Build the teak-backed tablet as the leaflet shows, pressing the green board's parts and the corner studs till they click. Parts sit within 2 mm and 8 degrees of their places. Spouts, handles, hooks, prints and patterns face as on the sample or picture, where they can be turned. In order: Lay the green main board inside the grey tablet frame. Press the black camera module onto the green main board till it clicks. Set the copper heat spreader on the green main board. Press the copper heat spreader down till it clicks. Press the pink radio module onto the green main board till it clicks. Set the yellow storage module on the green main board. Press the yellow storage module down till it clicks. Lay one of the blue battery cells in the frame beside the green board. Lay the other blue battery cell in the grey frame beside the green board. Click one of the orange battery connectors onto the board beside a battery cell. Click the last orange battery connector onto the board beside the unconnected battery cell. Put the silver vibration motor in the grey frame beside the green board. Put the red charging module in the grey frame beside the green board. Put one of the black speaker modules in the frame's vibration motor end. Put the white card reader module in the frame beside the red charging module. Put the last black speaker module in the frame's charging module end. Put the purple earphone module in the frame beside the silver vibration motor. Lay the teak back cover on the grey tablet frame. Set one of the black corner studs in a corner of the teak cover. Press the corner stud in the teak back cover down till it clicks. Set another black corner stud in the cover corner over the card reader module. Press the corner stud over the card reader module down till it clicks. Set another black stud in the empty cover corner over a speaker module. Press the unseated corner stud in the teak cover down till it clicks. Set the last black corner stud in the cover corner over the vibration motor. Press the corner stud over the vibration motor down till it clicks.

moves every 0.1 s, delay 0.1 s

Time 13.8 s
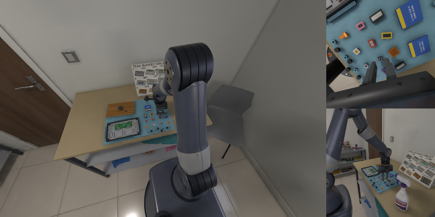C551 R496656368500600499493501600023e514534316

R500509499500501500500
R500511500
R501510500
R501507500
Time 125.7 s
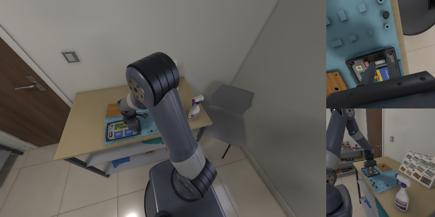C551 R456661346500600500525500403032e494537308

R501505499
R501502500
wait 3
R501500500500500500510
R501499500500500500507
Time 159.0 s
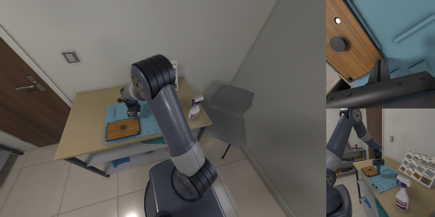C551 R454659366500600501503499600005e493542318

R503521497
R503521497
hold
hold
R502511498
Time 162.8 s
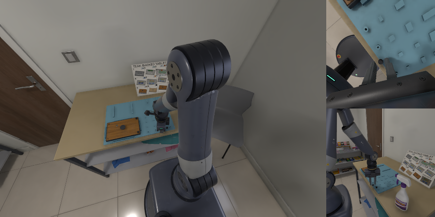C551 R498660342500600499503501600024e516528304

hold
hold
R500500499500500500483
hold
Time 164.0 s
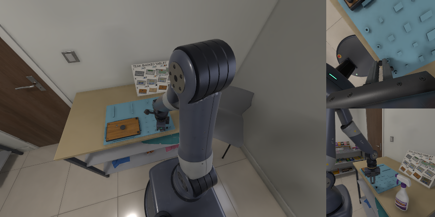C551 R497657342500600499503501600012e517527301

R465489493
R455493492
R450497491
R447499490
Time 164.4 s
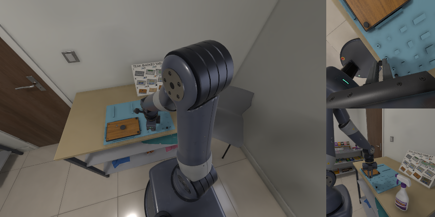C551 R483652340501600500503500600012e513527297

R446500490
R447500491
R447500491
R447500490
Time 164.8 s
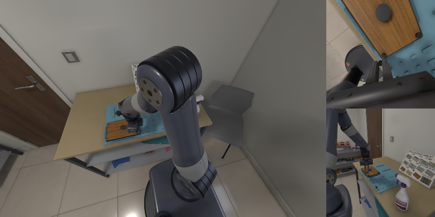C551 R456652335501600500503500600012e498531298

R448501490
R447502491
R447503491
R453503491
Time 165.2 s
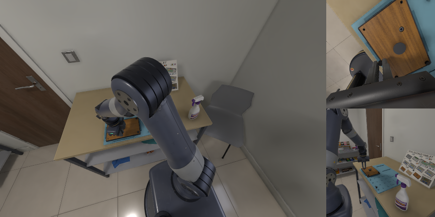C551 R436652332501600500503500600012e488536299

R461502493
R473501495
R484501497
R493500499
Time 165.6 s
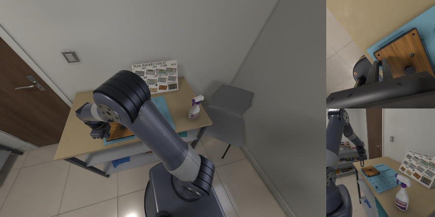C551 R419654329501600500503500600012e478543299

hold
hold
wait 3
R501499499
hold
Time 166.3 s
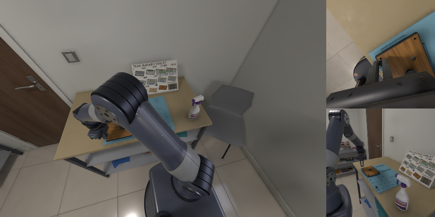C551 R417654328501600500503500600012e477544299

hold
hold
R501504500
R501509500501500500500
R501511500
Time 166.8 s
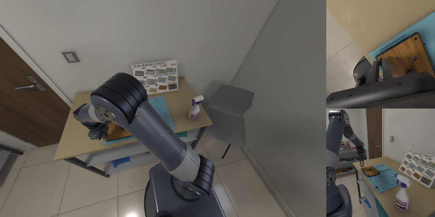C551 R417656328501600500503500600012e476544299

R501510500
R502509500
R502506500
R501503500
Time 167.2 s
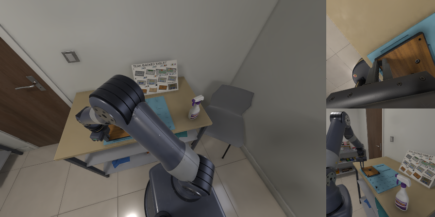C551 R417660328501600500503500600012e475546300

hold
hold
R501499500
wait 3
R501500500500500500510
R501500500500500500508
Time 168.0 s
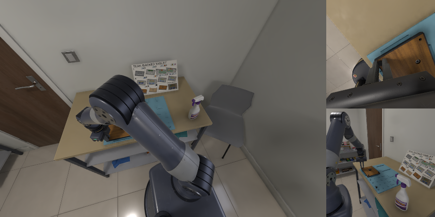C551 R417660328501600500503500600016e474546300

hold
hold
R500497500
R500493500
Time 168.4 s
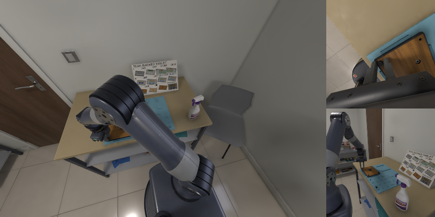C551 R417660328501600500503500600020e474546300

R501491499
R501493499
hold
hold
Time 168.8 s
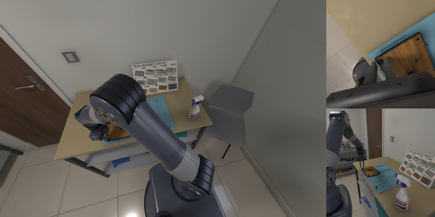C551 R417657328501600500503500600020e475545299

R501500500500500500487
hold
R501499500
hold
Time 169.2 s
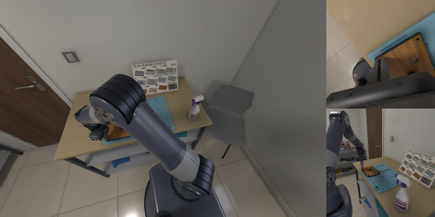C551 R417657328501600500503500600004e475545299

hold
R501502500
R501505500
R502508500
R502510499
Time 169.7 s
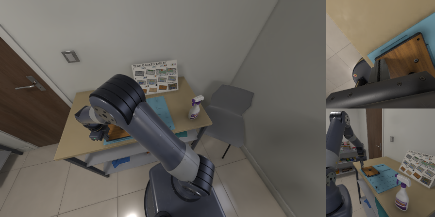C551 R417658328501600500503500600004e475545300

R503514499
R503517499
R503520499
R504521499
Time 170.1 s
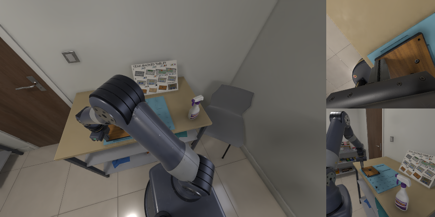C551 R416659329500600501503499600004e474546300

R504522499
hold
hold
R503511499
R502501500
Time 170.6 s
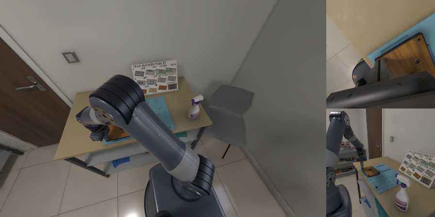C550 R416659329499600501503499600004e474546300

R502495500
R502490500500500500520
R506487501
R513489502
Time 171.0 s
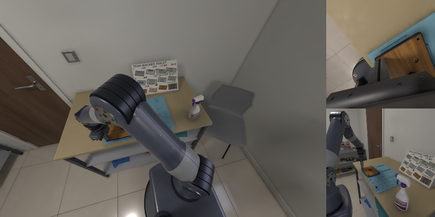C551 R417657328501600500503500600006e476545299

R525491505
R536493508
R545495510
R550497510
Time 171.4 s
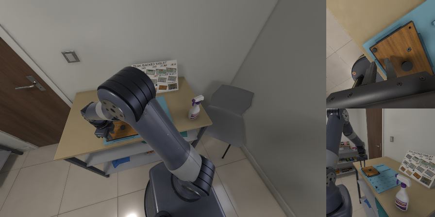C551 R427653330501600500503500600024e483539299

R553499511
R554500511
R554500511
R553500511
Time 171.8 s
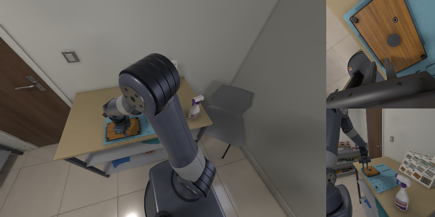C551 R449653335500600500503500600024e495533299

R552500511
R552500511
R552500511
R553501511
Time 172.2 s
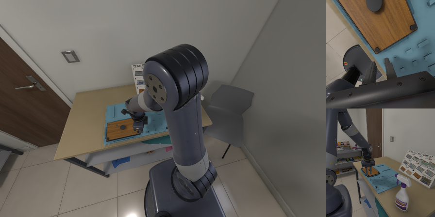C551 R471653340500600500503500600024e507529299

R552503511
R551505511
R547505511
R541505509
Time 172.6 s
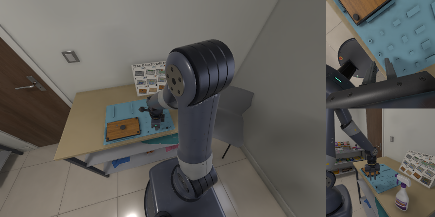C551 R494654344500600500503500600024e516527300

R528504506
R517503504
R508501502
R503500501
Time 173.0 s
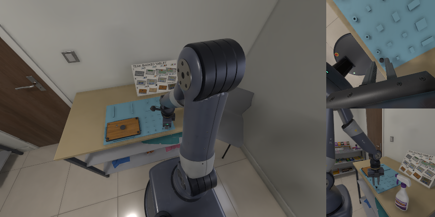C551 R507656347500600500503500600024e521527302

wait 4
R500500500
hold
R500500500
hold
R500500500
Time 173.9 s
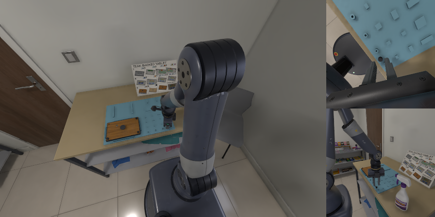C551 R507656347500600500503500600024e521527302

hold
R500503500
R500507499
R500510499
R501509499499499500500
R501508500
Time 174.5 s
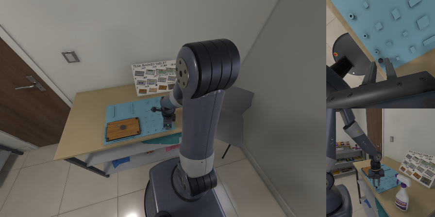C551 R507659347500600500503500600024e520528305

R500506500
R500503500
hold
hold
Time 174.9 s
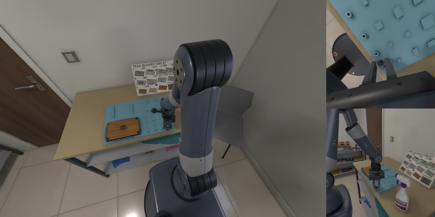C551 R507661347500600499502501600024e519529308

R501500500500500500483
hold
hold
hold
hold
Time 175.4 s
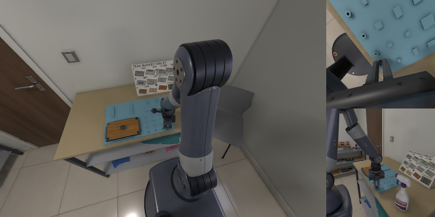C551 R507662347501600499502501600012e519529308

hold
R500498499
R500492499
R499486499
R495483500
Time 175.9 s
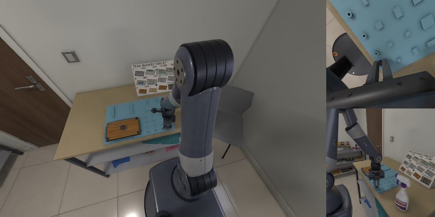C551 R507660347501600499502501600012e519529306

R489483501
R478483502
R467486502
R458491503
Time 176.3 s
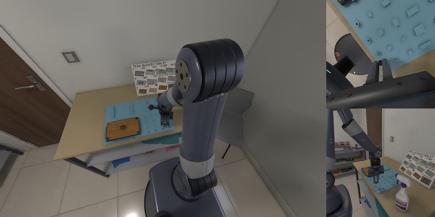C551 R502653348501600499502501600012e519527300

R453496503
R451499503
R452500503
R451500503
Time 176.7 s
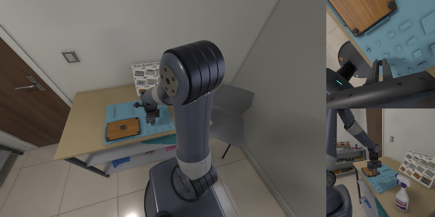C551 R482650349501600499502501600012e511528302

R451500503
R451500504
R452499503
R451499503
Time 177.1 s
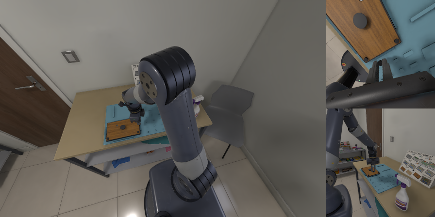C551 R460651351501600499502501600012e500533306

R452500503
R451501504
R451501503
R452503503
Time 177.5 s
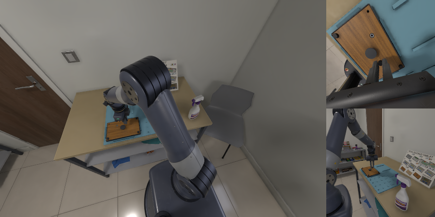C551 R436651353501600499502501600012e485542310

R453504503
R457505503
R463504502
R475503502
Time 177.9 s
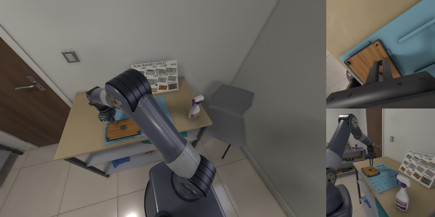C551 R418653354501600499502501600012e476550312

R485502501501500501500
R494500500
hold
hold
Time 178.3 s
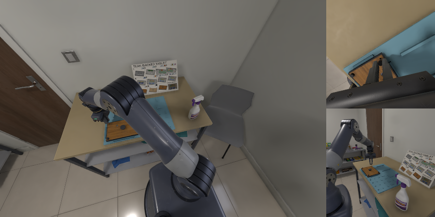C551 R410654355501600500502500600012e472555312

hold
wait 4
R502504499
R502509499500501500500
R502511500
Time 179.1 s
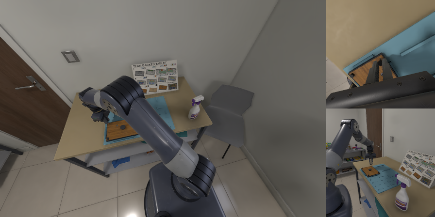C551 R410655354501600500502500600012e471556313

R501509500
R501507500
R501506499
hold
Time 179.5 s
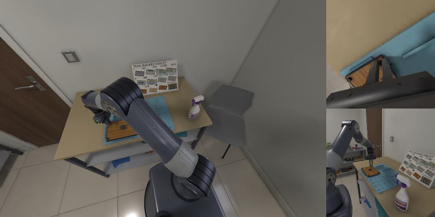C551 R411659355501600500503500600012e470557313

hold
R501501500500500500510
R501501500500500500508
hold
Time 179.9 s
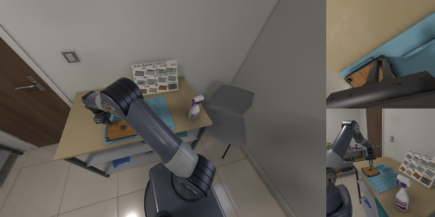C551 R410660355501600500503500600013e470557313

hold
R501498499
R501493499
R501489499
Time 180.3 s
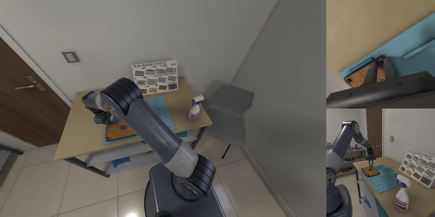C551 R411660354501600500503500600020e470557313

R500491500
hold
hold
hold
R501499500500500500487
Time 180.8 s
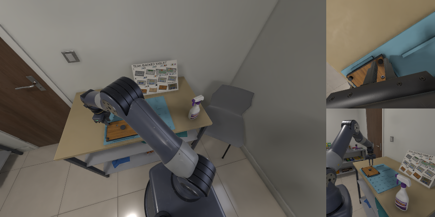C551 R410657355501600500503500600020e471556313

hold
hold
R501499499
R501500499
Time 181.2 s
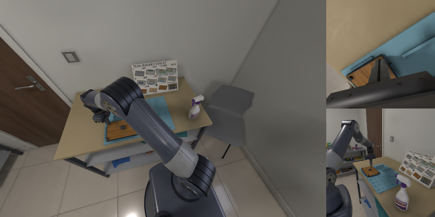C551 R410657355501600500503500600004e471556313

R501503499
R501507499
R502510499
R502514499
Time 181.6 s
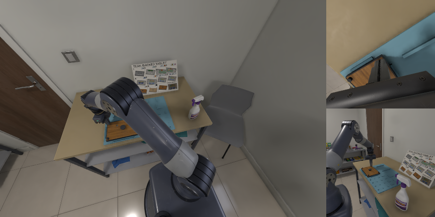C551 R410659355501600500503500600004e470557313

R503518499
R503521499
R503524498
R503524498
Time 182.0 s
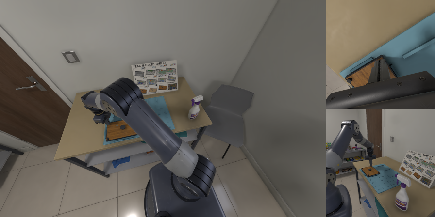C550 R410659355499600501503499600004e470557314

hold
hold
R502512499
R502501500
R501494500
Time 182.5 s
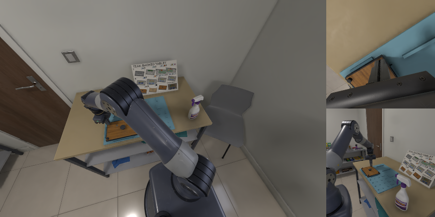C551 R410659355500600501503499600004e470557313

R502489500500500500540
R503486498500500500540
R505486497500500500540
R508479495500500500540
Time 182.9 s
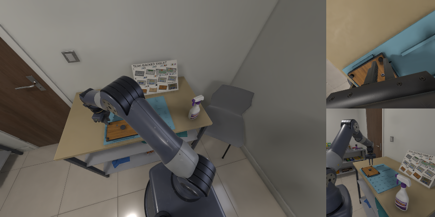C551 R411655354501600500503500600022e472555312

R512471493500500500540
R515463490500500501535
R516460489
R515462490
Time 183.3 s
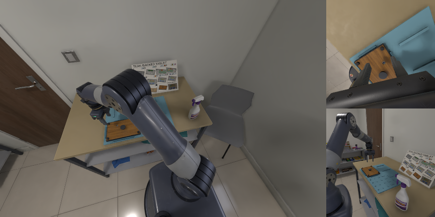C551 R416641351500600500503500600058e478547308

R513468492
R509477494
R506486496
R503494498
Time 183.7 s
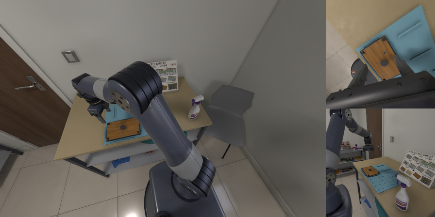C551 R420629348500600500503500600071e485540304

R502498499
hold
hold
hold
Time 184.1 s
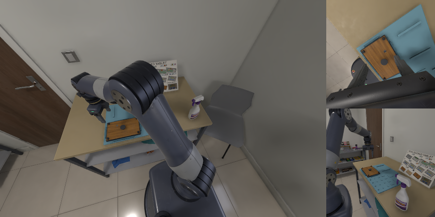C551 R421629348500600500503500600071e486539303

hold
hold
hold
hold
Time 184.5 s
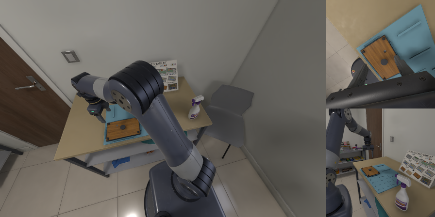C551 R421629348500600500503500600071e486539303

done
